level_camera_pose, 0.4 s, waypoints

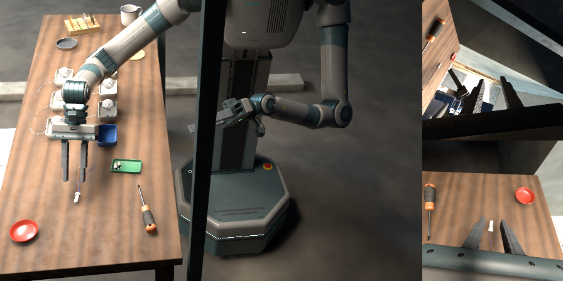R -349 1058 985, 0 81 -58, -100 1 1, 40. L 14 875 1040, -81 -9 -58, 39 -82 -42, 40. Camera 1148, 4 67 75, 100 -6 0
R413765496500581442400501501040 L504719510419491442539418458040

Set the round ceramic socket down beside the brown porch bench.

R413751500500582442400501501040
